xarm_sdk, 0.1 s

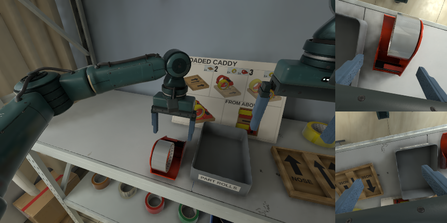R 397 -128 241, 0 0 -100, 0 100 0, 110. L 464 120 114, -9 0 -100, 2 100 0, 100. Base. Head 17 33. Camera 115 26 425, 80 25 -54, 30 -95 0
right.set_servo_cartesian([396.5, -127.6, 241.0, 180.0, -0.1, 180.0])
right.set_gripper_position(850)
left.set_servo_cartesian([464.3, 119.7, 113.7, 179.9, -5.1, 179.0])
left.set_gripper_position(773)
base.move(0.0, 0.0, 0.0)
head.move(17.3, 32.9)

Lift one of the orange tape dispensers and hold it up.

right.set_servo_cartesian([396.4, -127.5, 241.2, 180.0, -0.1, 180.0])
left.set_servo_cartesian([481.3, 120.8, 77.4, 179.7, -4.6, 178.7])
